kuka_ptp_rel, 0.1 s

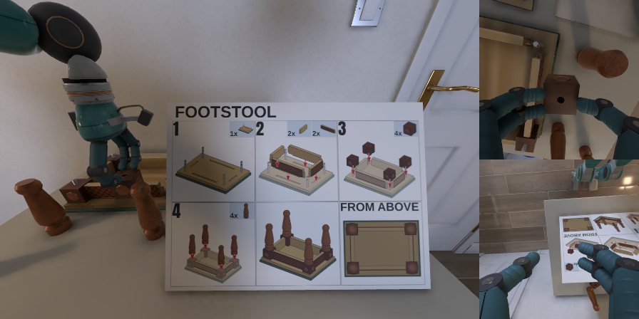R joints 88 90 -54 119 112 -102 -36, 354 -303 1112, 0 -1 -100, 0 100 -1, 51, tips 0 -35 145, 12 33 146, -12 33 146. L joints 77 62 -75 95 -93 79 -119, 481 242 878, -1 -1 -100, -98 -19 1, 37, tips 0 29 130, 12 -24 131, -12 -24 131. Torso joints 483. Base. Head 0 28. Camera 200 0 1066, 88 0 -47, 0 -100 0

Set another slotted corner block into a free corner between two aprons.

R: GRIP(51.2)
L: PTP_REL {A1 1.18, A2 -2.36, A3 0.10, A4 -3.71, A5 0.32, A6 0.89, A7 -3.41}
L: GRIP(21.7)
